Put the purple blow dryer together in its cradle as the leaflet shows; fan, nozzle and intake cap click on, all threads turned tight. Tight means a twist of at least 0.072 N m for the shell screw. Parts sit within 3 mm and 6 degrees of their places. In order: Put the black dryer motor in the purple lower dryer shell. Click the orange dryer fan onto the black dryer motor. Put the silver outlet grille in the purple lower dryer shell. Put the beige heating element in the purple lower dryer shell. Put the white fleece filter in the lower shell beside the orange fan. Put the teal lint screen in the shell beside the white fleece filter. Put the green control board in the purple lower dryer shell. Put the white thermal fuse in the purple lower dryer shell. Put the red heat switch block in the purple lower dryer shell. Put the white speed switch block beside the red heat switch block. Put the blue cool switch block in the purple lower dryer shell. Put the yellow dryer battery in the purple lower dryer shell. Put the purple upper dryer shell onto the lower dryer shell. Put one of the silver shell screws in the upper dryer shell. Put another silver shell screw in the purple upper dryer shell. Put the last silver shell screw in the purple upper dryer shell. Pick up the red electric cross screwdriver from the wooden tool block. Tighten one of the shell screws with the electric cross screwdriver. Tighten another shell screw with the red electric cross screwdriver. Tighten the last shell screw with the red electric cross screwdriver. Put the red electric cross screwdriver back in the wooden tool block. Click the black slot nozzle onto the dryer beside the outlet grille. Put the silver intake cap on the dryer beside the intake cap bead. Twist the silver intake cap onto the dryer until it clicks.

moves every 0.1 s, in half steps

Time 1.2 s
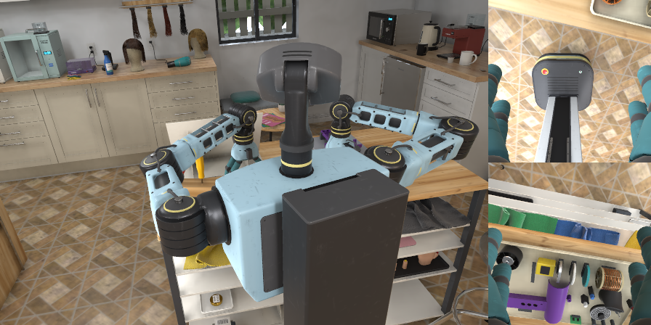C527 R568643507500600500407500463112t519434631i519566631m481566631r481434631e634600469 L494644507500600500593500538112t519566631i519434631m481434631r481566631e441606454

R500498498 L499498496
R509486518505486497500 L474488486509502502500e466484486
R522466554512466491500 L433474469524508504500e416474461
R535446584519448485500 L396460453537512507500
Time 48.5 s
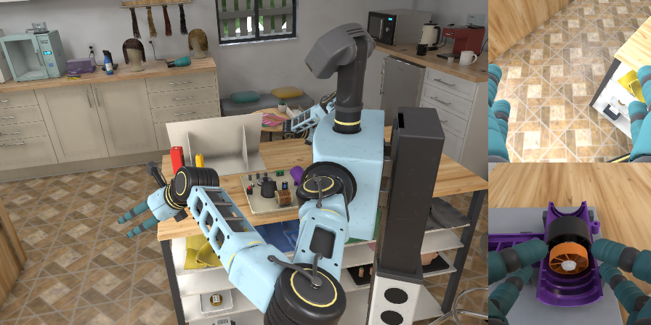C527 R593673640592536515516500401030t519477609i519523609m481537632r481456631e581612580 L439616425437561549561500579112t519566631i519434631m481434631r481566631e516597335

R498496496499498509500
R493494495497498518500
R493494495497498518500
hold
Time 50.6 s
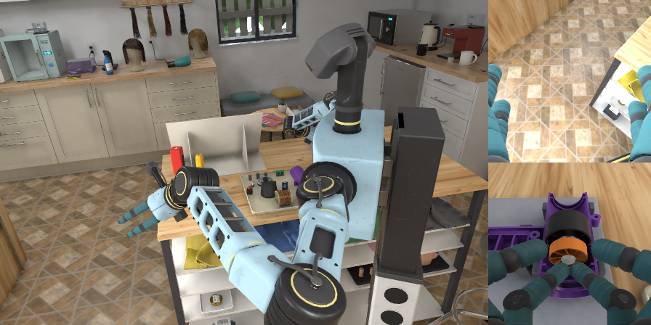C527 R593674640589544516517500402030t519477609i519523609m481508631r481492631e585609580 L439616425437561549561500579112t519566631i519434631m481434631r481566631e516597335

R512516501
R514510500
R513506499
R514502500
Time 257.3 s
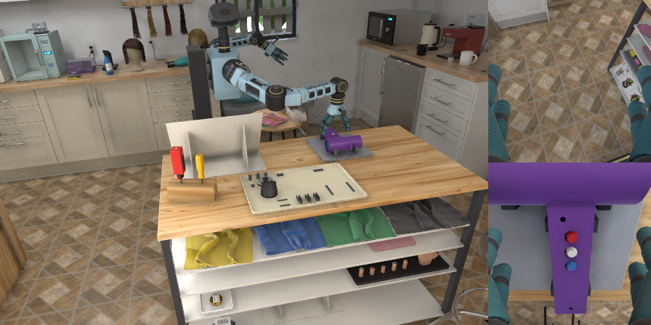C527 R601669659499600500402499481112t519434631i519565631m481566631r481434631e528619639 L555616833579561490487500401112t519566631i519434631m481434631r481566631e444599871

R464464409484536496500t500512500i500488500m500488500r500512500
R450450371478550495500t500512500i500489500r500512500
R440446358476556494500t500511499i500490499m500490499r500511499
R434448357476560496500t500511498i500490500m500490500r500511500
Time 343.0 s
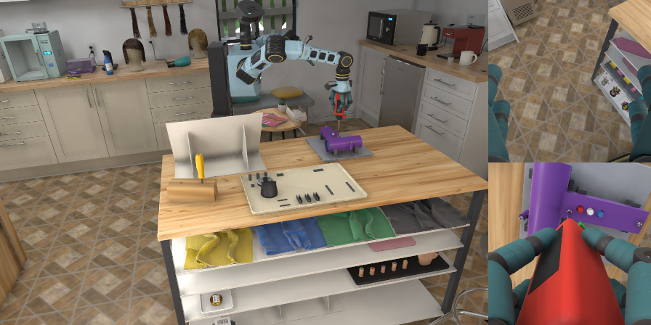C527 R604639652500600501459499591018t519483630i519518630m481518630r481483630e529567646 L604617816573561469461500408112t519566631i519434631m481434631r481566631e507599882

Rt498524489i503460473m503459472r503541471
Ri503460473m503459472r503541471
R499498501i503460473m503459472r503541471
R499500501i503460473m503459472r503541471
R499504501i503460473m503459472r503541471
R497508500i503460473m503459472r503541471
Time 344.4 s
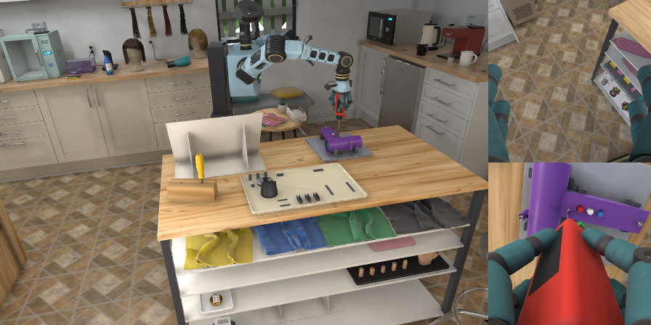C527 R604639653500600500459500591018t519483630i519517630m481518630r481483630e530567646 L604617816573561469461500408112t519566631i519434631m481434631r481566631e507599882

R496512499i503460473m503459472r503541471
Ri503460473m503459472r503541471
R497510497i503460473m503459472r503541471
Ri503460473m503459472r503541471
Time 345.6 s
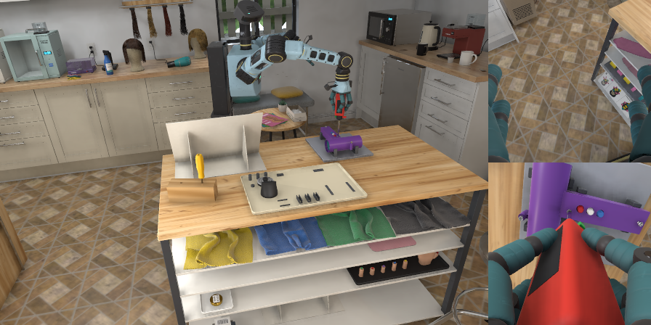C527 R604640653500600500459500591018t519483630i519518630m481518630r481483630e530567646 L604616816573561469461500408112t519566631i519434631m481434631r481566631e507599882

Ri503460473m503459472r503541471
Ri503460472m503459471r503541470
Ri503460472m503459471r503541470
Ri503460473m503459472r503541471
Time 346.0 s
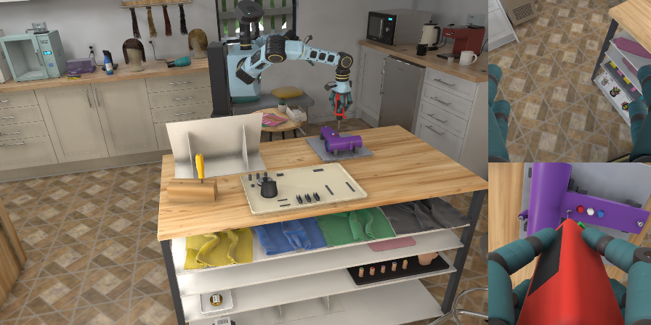C527 R604640653500600500459500591018t519483630i519517630m481518630r481483630e530567646 L604616816573561469461500408112t519566631i519434631m481434631r481566631e507599882

Ri503460473m503459472r503541471
Ri503460473m503459472r503541471
Ri503460473m503459472r503541471
R497510500i503460473m503459472r503541471
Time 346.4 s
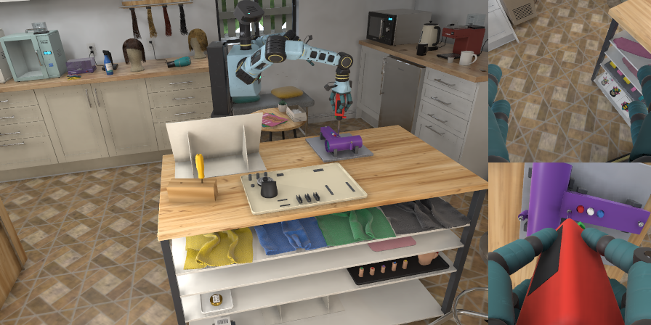C527 R604640652500600500459500591018t519483630i519517630m481518630r481483630e530567646 L604616816573561469461500408112t519566631i519434631m481434631r481566631e507599882

Ri503460473m503459472r503541471
Ri503460473m503459472r503541471
R497512497i503460473m503459471r503541470
Ri503460473m503459471r503541470
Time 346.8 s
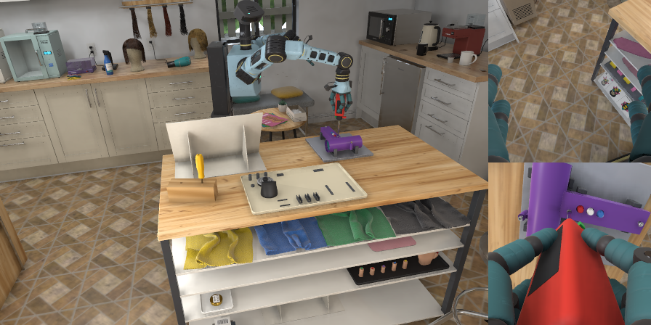C527 R604640653500600500459500591018t519483630i519517630m481518630r481483630e530567646 L604616816573561469461500408112t519566631i519434631m481434631r481566631e507599882

Ri503460473m503459471r503541470
Ri503460473m503459471r503541470
R499510499i503460473m503459471r503541470
Ri503460473m503459472r503541471
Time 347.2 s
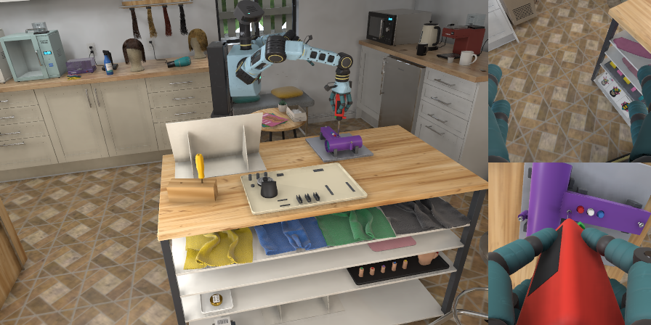C527 R604640653500600500459500591018t519483630i519517630m481518630r481483630e530567646 L604616816573561469461500408112t519566631i519434631m481434631r481566631e507599882

R497508500501500499500i503460473m503459471r503541470
Ri503460473m503459471r503541470
Ri503460473m503459471r503541470
Ri503460473m503459471r503541470
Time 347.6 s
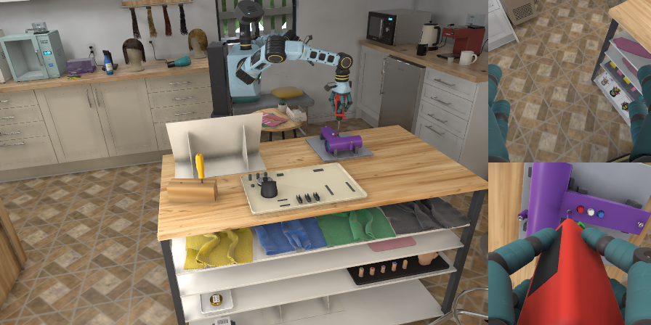C527 R604640653501600501458500591018t519483630i519517630m481518630r481483630e529567646 L604616816573561469461500408112t519566631i519434631m481434631r481566631e507599882

Ri503461473m503459471r503541470
R499510499i503461473m503459471r503541470
Ri503461473m503459471r503541470
Ri503461474m503459472r503541471
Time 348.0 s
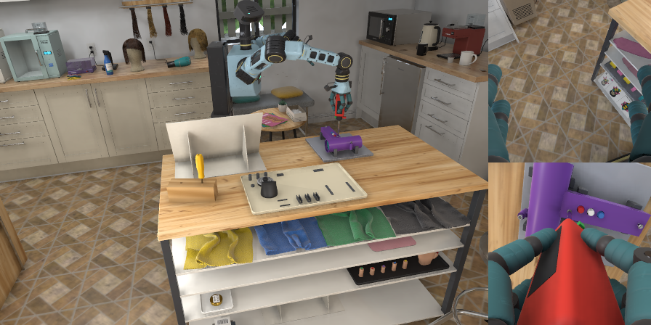C527 R604640653501600501457500590018t518482630i519517629m481518630r481483630e529567645 L604616816573561469461500408112t519566631i519434631m481434631r481566631e507599882

Ri503461474m503459472r503541471
Ri503461474m503459472r503541471
Ri503461473m503459471r503541470
R499512499i503461473m503459471r503541470
Ri503461473m503459471r503541470
Ri503461474m503459471r503541470
Ri503461474m503459471r503541470
Ri503461474m503459471r503541470
Ri503461474m503459471r503541470
Ri503461474m503459471r503541470
R499510499501500501500i503461474m503459471r503541470
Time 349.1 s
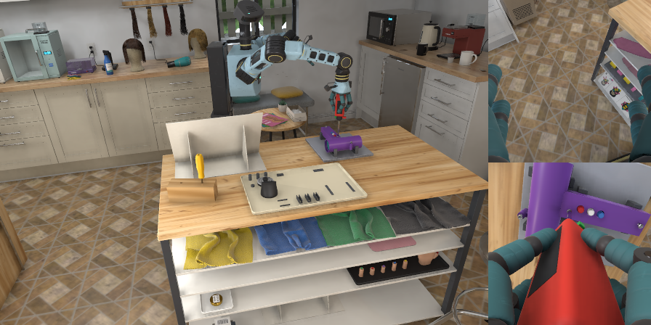C527 R604640653501600500457500590018t518483630i519517629m481518630r481483630e530567646 L604616816573561469461500408112t519566631i519434631m481434631r481566631e507599882

R499508499501494501500i503461474m503459471r503541470
R499506499501490501500i503461474m503459471r503541470
R497504497501490499500i503461474m503459471r503541470
R497500497i503461473m503459471r503541470
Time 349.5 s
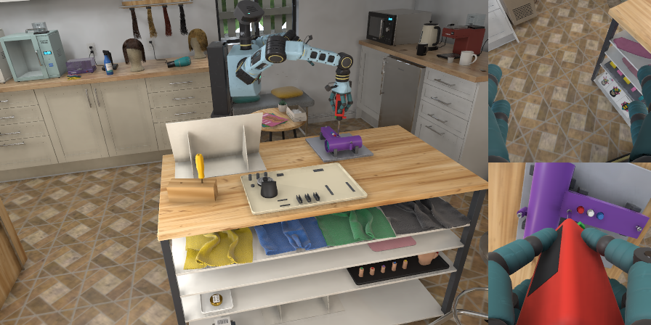C527 R604640653500600501453500588018t519483630i519517630m481518630r481483630e530568646 L604617816573561469461500408112t519566631i519434631m481434631r481566631e507599882

R496494499501496499500i503461473m503459471r503541470
R497490500i503461474m503459471r503541470
R497484500i503461474m503459471r503541470
R499480501i503461474m503459471r503541470
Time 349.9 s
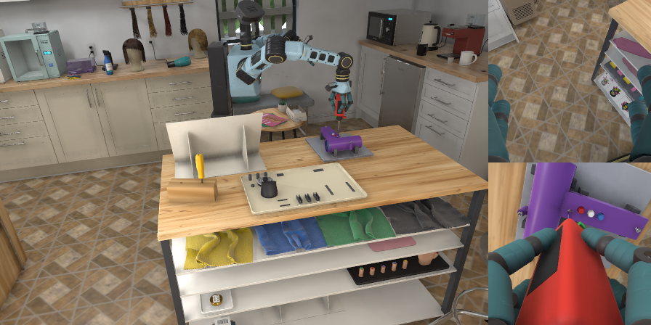C527 R604640652500600501452499588018t519483630i519517630m481518630r481483630e529567645 L605616816573561469461500408112t519566631i519434631m481434631r481566631e507599882

R496480501i503461474m503459471r503541470
R496486501i503461474m503459471r503541470
Ri503461474m503459471r503541470
Ri503461474m503459471r503541470
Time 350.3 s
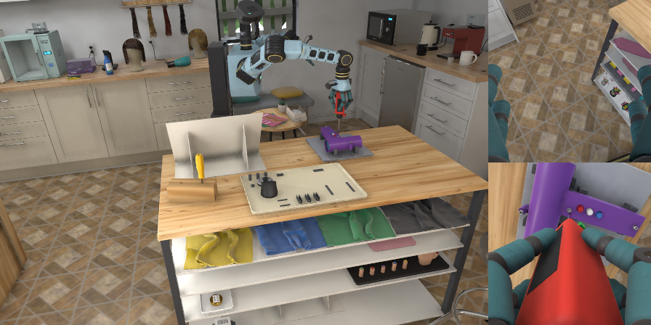C527 R604638652501600501452499588018t519483630i519517630m481518630r481483630e528567645 L604616816573561469461500408112t519566631i519434631m481434631r481566631e507599882

Ri503461474m503459471r503541470
Ri503461474m503459471r503541470
Ri503461474m503459471r503541470
Ri503461474m503459471r503541470
Ri503461474m503459471r503541470
Ri503461474m503459471r503541470
Ri503461474m503459471r503541470
Ri503461474m503459471r503541470
Ri503461474m503459471r503541470
Ri503461474m503459471r503541470
Ri503461474m503459471r503541470
Ri503461474m503459471r503541470
R492488517i503461474m503459471r503541470
R484470544i503461474m503459471r503541470
R476456581i503461474m503459471r503541470e490476513
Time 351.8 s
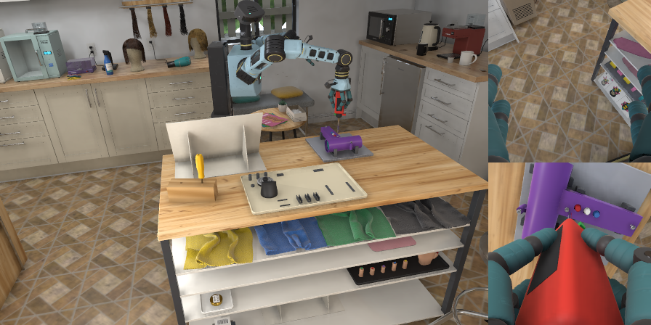C527 R603636654501600501452499588018t519483630i519517630m481518630r481483630e528566646 L604616816573561469461500408112t519566631i519434631m481434631r481566631e507599882

R469450613499500501500i503461474m503459471r503541470e493478513
R463452633i503461474m503459471r503541470e500484511
R460458639i503461474m503459471r503541470e507486516
R465476620i503461474m503459471r503541470e511492514
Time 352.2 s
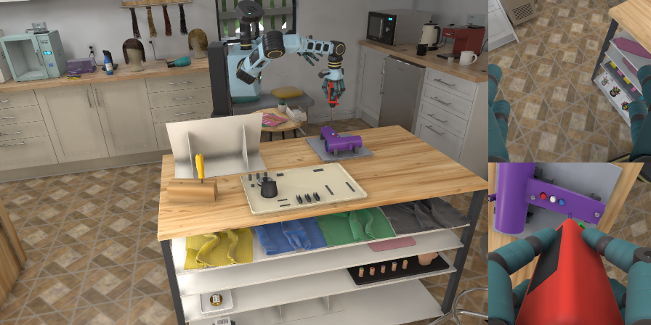C527 R598629674500600500452500588018t519483630i519517630m481518630r481483630e527562648 L604616816573561469461500408112t519566631i519434631m481434631r481566631e507598882

R473504586i503461474m503459471r503541470e517506506
R483530551i503461474m503459471r503541470e517518497
R492546523i503461474m503459471r503541470e517522494
R494542508i503461474m503459471r503541470e514518494
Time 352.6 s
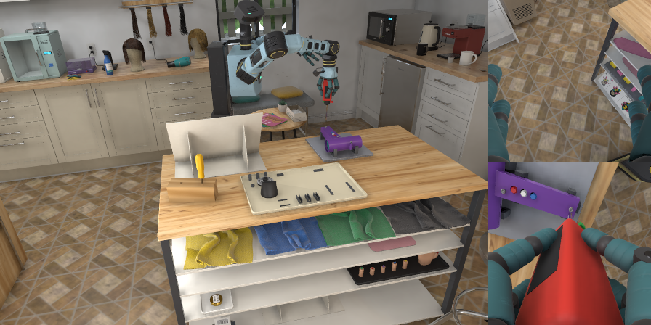C527 R595632685500600500452500588018t519483630i519517630m481518630r481483630e529564648 L604617816573561469461500408112t519566631i519434631m481434631r481566631e507599882

R496526501i503461474m503459471r503541469
Ri503461474m503459471r503541469
Ri503461474m503459471r503541469
R497498500i503461474m503459471r503541469
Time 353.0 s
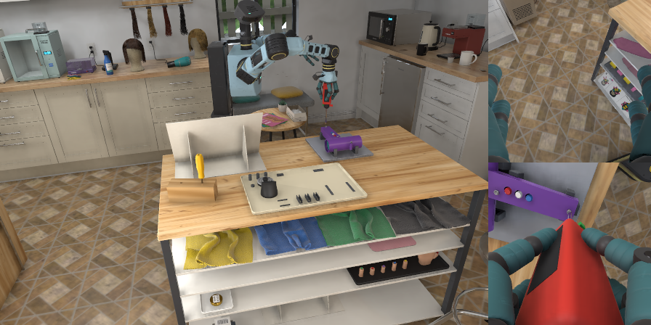C527 R595636685500600501452499588018t519483630i519517630m481518630r481483630e530565647 L604616816573561469461500408112t519566631i519434631m481434631r481566631e507598882

Ri503461474m503459471r503541469
Ri503461474m503459471r503541469
Ri503461474m503459471r503541469
R497500500i503461474m503459471r503541469
R500504500i503461474m503459471r503541469
R501508499i503461474m503459471r503541469
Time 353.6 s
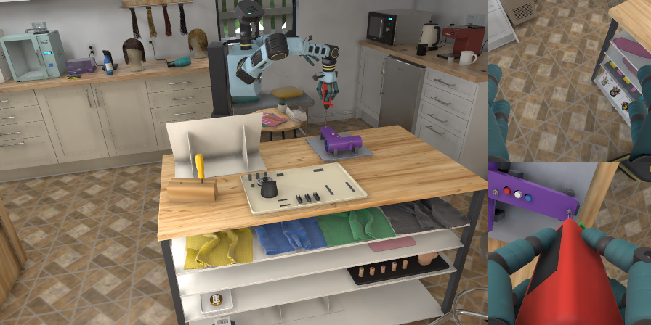C527 R595636685500600501452499588018t519483630i519517630m481518630r481483630e530565647 L604616816573561469461500408112t519566631i519434631m481434631r481566631e507598882

R503510500i503461474m503459471r503541469
R501510499i503461474m503459471r503541469
R500508500i503461474m503459471r503541469
R499506499i503461474m503459471r503541469
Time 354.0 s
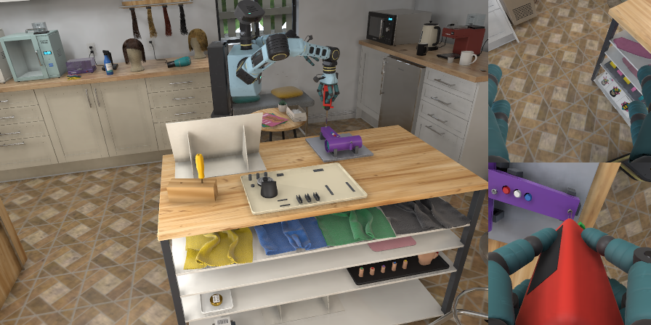C527 R596638685500600501452499588018t519483630i519517630m481518630r481483630e531566648 L604617816573561469461500408112t519566631i519434631m481434631r481566631e507598882

R497506500i503461474m503459471r503541469
R497506500i503461474m503459471r503541469
R497506500i503461474m503459471r503541469
R497506500i503461474m503459471r503541469
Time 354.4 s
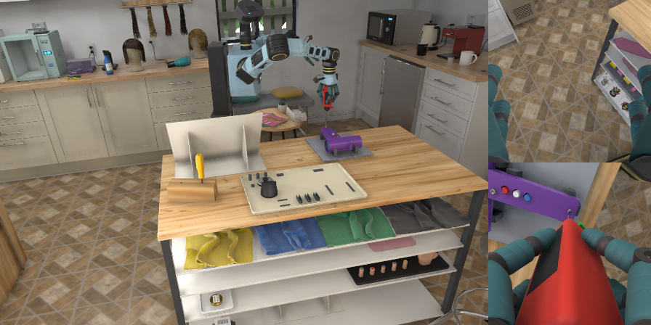C527 R596639685500600501452499588018t519483630i519517630m481518630r481483630e531566648 L604616816573561469461500408112t519566631i519434631m481434631r481566631e507598882

R499498499i503461474m503459471r503541469
Ri503461474m503459471r503541469
Ri503461474m503459471r503541469
Ri503461474m503459471r503541469
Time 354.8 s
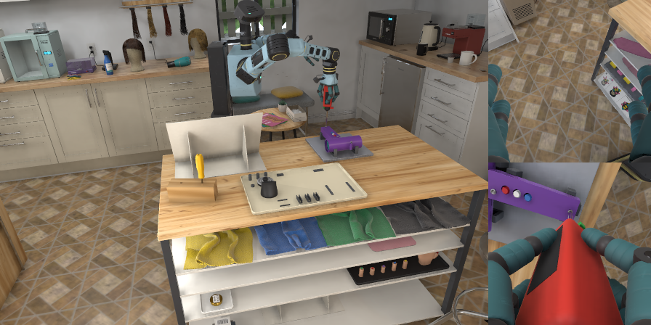C527 R596639685500600501452499588018t519483630i519517630m481518630r481483630e531566648 L604617816573561469461500408112t519566631i519434631m481434631r481566631e507598882

Ri503461474m503459471r503541469
Ri503461474m503459471r503541469
Ri503461474m503459471r503541469
R497502500i503461474m503459471r503541469
R497506500i503461474m503459471r503541469
R497510500i503461474m503459471r503541469
Ri503461474m503459471r503541469
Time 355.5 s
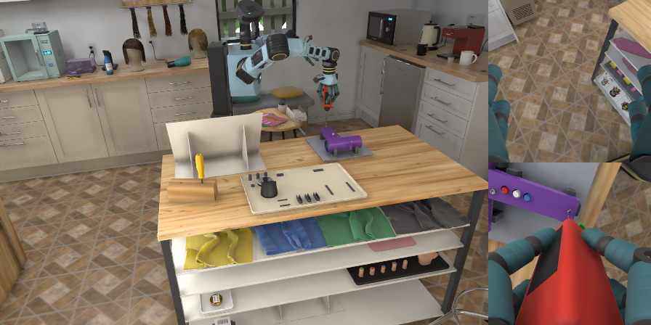C527 R596639685500600501452500588018t519483630i519517630m481518630r481483630e531566648 L604616816573561469461500408112t519566631i519434631m481434631r481566631e507598882

Ri503461474m503459471r503541469
Ri503461474m503460471r503541469
Ri503461474m503460471r503541469
R499510499i503461474m503460471r503541469
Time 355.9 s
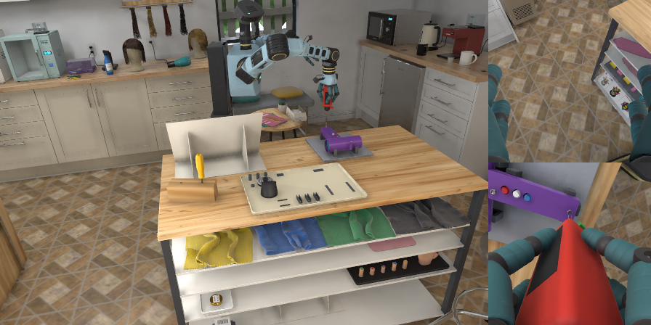C527 R596639685500600500452500588018t519483630i519517630m481517630r481483630e531566648 L604617816573561469461500408112t519566631i519434631m481434631r481566631e507598882

Ri503461474m503460471r503541469
Rt498524490i503461475m503460472r503541470
Ri503461475m503460472r503541470
Ri503461474m503460471r503541469
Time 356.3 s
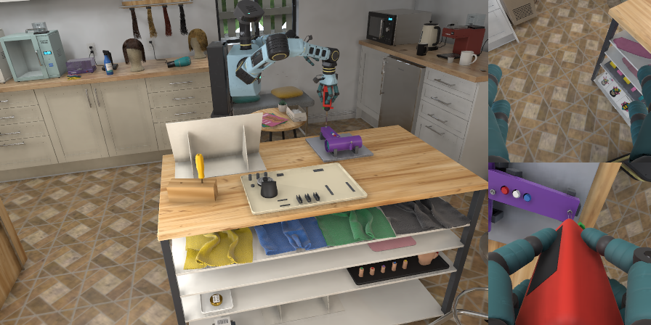C527 R596639685500600500452500588018t519482630i519517630m481517630r481483630e532566648 L604616816573561469461500408112t519566631i519434631m481434631r481566631e507598882

R499510499i503461474m503460471r503541469
Ri503461474m503460471r503541469
Ri503461475m503460472r503541470
Ri503461475m503460472r503542470
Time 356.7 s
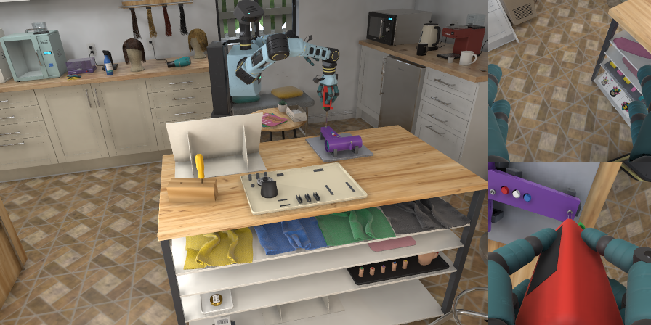C527 R596640685500600500452500588018t519482630i519517630m481517630r481482630e532566648 L604616816573561469461500408112t519566631i519434631m481434631r481566631e507598882

R499510499i503461474m503460471r503542469
Ri503461474m503460471r503542469
Ri503461474m503460471r503541469
Ri503461474m503460471r503541469
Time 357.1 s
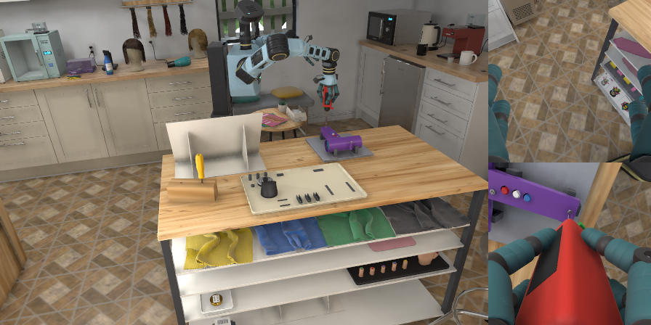C527 R596640685500600500452500588018t519482630i519517630m481517630r481482630e532566648 L604616816573561469461500408112t519566631i519434631m481434631r481566631e507598882

Ri503461475m503460472r503542470
Ri503461475m503460472r503542470
R499510499i503461474m503460471r503542469
Ri503461474m503460471r503542469
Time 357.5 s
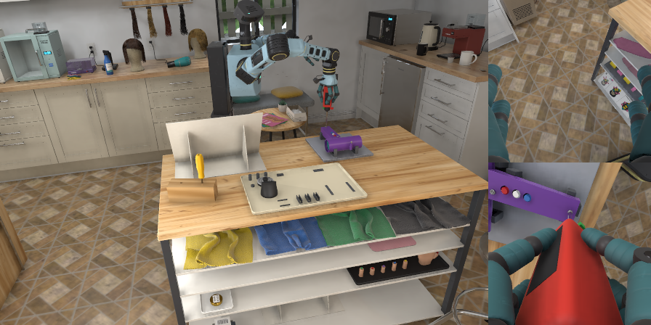C527 R596640685500600500452500588018t519482630i519517630m481517630r481483630e532566648 L604616816573561469461500408112t519566631i519434631m481434631r481566631e507598882

Ri503461474m503460471r503542469
Ri503461474m503460471r503542469
R499510499i503461474m503460471r503542469
Ri503461475m503460472r503542469
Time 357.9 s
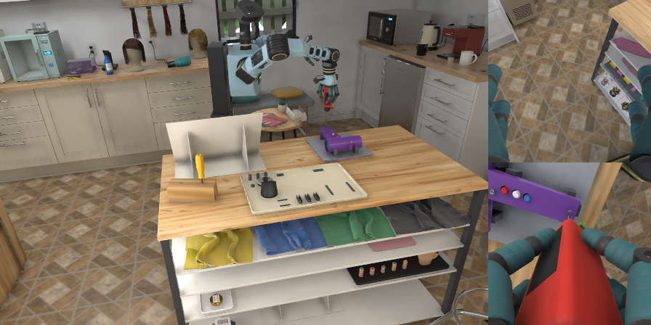C527 R596640685500600500452500588018t519482630i519517630m481517630r481482630e532566648 L604616816573561469461500408112t519566631i519434631m481434631r481566631e507598882

Ri503461475m503460472r503542469
Ri503461475m503460472r503542469
R499510499i503461474m503460471r503542469
Ri503461474m503460471r503542469
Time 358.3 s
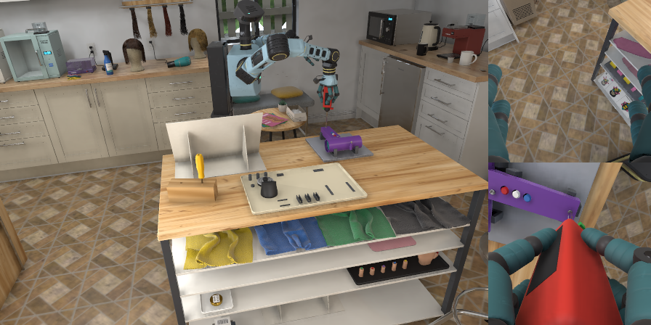C527 R596640685500600500452500588018t519482630i519517630m481517630r481482630e532566648 L604616816573561469461500408112t519566631i519434631m481434631r481566631e507598882

Ri503461475m503460472r503542469
R497510500i503461475m503460472r503542469
Ri503461475m503460472r503542469
Ri503461475m503460472r503542469
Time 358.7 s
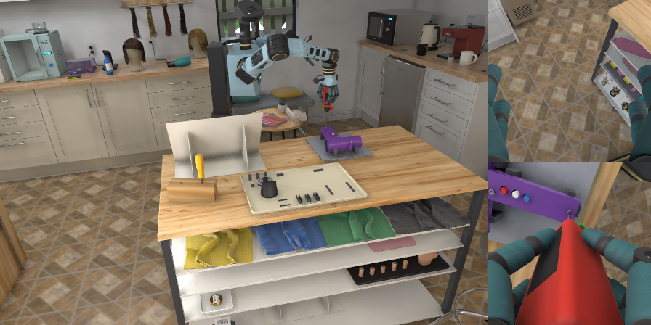C527 R596640685500600500452500588018t519482630i519517630m481517630r481483630e532566648 L604616816573561469461500408112t519566631i519434631m481434631r481566631e507598882

R499510499i503461475m503460472r503541469
Ri503461475m503460472r503542469
Ri503461475m503460472r503541469
Ri503461475m503460472r503541469
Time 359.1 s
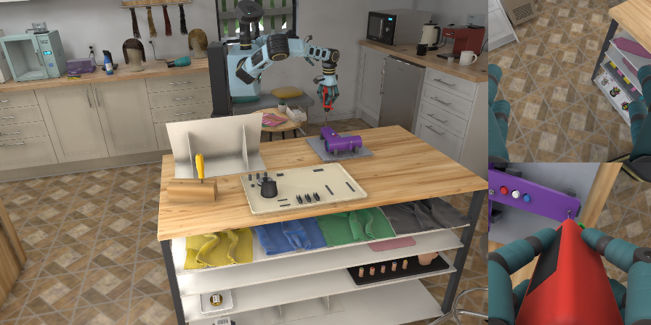C527 R596640685500600500451500587018t518482630i519517630m481517630r481483630e532566648 L604616816573561469461500408112t519566631i519434631m481434631r481566631e507598882

Ri503461475m503460472r503541469
Ri503461475m503460472r503541469
Rt499525489i503461475m503460472r503541470
Ri503461475m503460472r503541470
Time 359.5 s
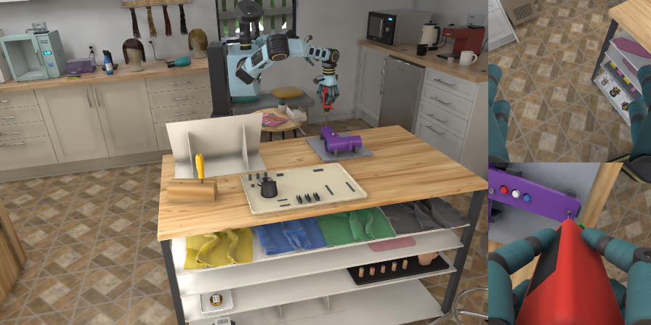C527 R596640685500600500450500587019t518482630i519517630m481518630r481483630e532566648 L604616816573561469461500408112t519566631i519434631m481434631r481566631e507598882

R500510500i503461475m503459472r503541470
Ri503461475m503459472r503541470
Ri503461475m503459472r503541470
Ri503462475m503459472r503541470
Ri503462475m503459472r503541470
Ri503461475m503459472r503541470
Ri503461475m503459472r503541470
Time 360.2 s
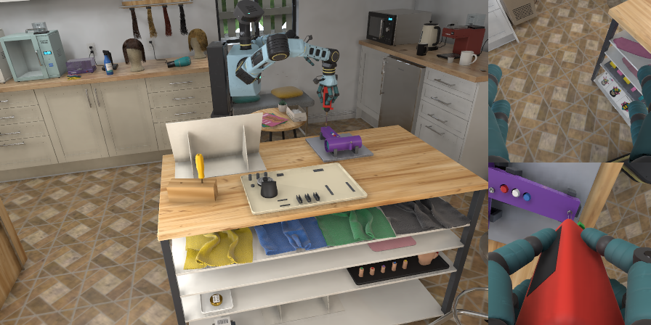C527 R596640685500600500450500587018t518482630i519517630m481518630r481483630e532566648 L604616816573561469461500408112t519566631i519434631m481434631r481566631e507598882

Ri503462475m503459472r503541470
Ri503462475m503459472r503541470
Ri503462475m503459472r503541470
Ri503462475m503459472r503541470
R499510499500500500500i503462475m503459472r503541470
R499508499500496500500i503462475m503459472r503541470
R499506499501492499500i503461475m503459472r503541470
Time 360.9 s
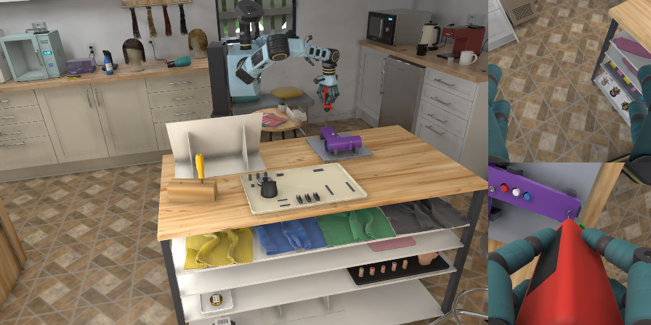C527 R596640685500600500448500586018t519482630i519517630m481518630r481483630e532566648 L604616816573561469461500408112t519566631i519434631m481434631r481566631e507598882

R499504499503492500500i503461475m503460472r503541470
R499500499503494500500i503461475m503460472r503541470
R499494499i503461475m503460472r503541470
R499490499i503461475m503460472r503541470
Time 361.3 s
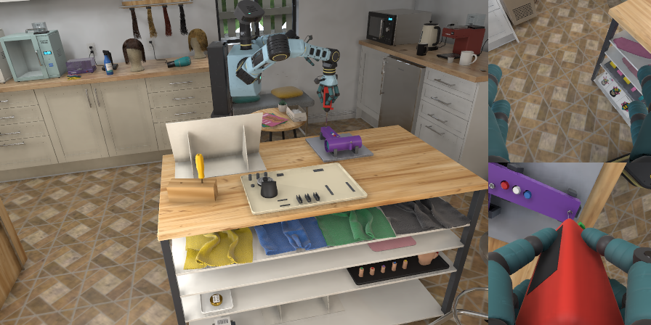C527 R596640685499600501445499584018t519483630i519517630m481518630r481483630e532566648 L604617816573561469461500408112t519566631i519434631m481434631r481566631e507598882

R497484500i503461475m503460472r503541470
R497480500i503461475m503460472r503541470
R496478501i503461475m503460472r503541470
Ri503461475m503460472r503541470
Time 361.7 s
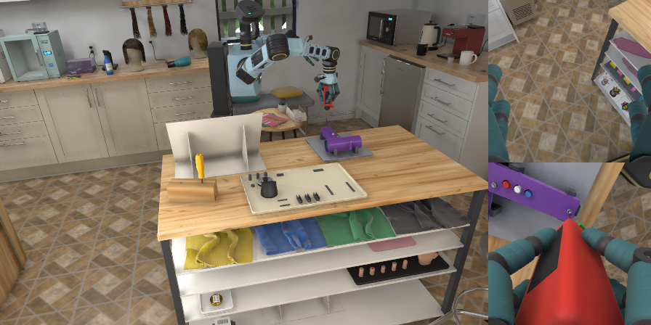C527 R596638685500600501445499584018t519483630i519517630m481518630r481483630e531566648 L604616816573561469461500408112t519566631i519434631m481434631r481566631e507598882

Ri503461475m503460472r503541470
R499496499i503461475m503460472r503541470
Ri503461475m503460472r503541470
Ri503461475m503460472r503541470
Ri503461475m503460472r503541470
R501490487i503461475m503460472r503541470
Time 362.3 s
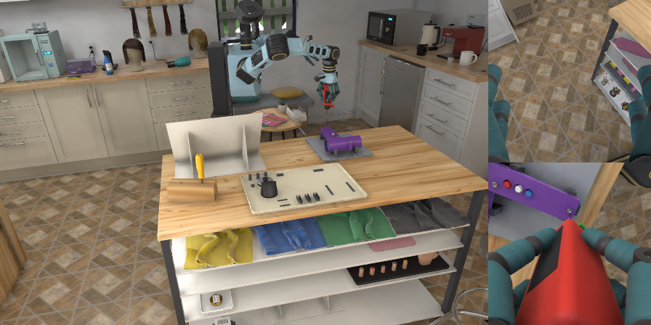C527 R596637685500600501445499584018t519483630i519517630m481518630r481483630e531565648 L604616816573561469461500408112t519566631i519434631m481434631r481566631e507598882

R511476463i503461475m503460472r503541470
R524466431499500499500i503461475m503460472r503541470
R535464400i503461475m503460472r503541470
R544468377i503461475m503460472r503541470
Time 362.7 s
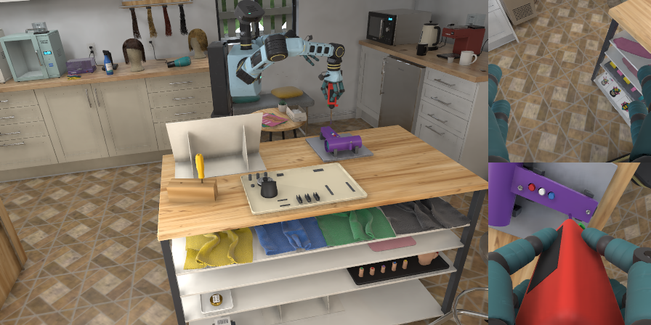C527 R600633674500600501445499584018t519483630i519517630m481518630r481483630e529566646 L604616816573561469461500408112t519566631i519434631m481434631r481566631e507598882

R547472366i503461474m503460472r503541470e508524489
R548472361i503461474m503460472r503541470
R548472359i503461474m503460472r503541470
R548474361496500499500i503461474m503460472r503541470
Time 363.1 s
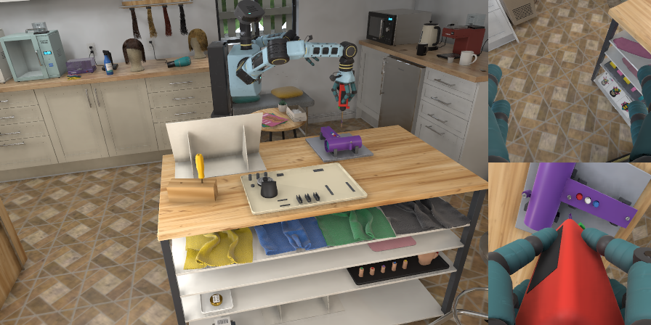C527 R609629652500600501445499584018t519483630i519517630m481518630r481483630e531570645 L604616816573561469461500408112t519566631i519434631m481434631r481566631e507598882

R545478367i503461474m503460472r503541470
R538492388i503461474m503460472r503541470
R525514424i504461474m503460472r503541470
R513534459i504461474m503460472r503541470
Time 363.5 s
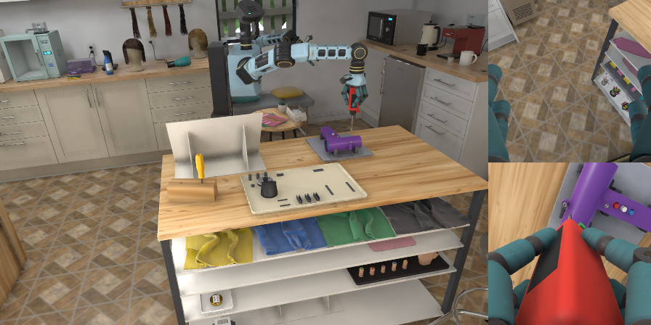C527 R615629635500600500445500584018t519483630i519517630m481518630r481483630e538574648 L604616816573561469461500408112t519566631i519434631m481434631r481566631e507598882

R506544483i504461474m503460472r503541470
R500540494i504461474m503460472r503541470
R497526500i504461474m503460472r503541470
Ri504461474m503460472r503541470
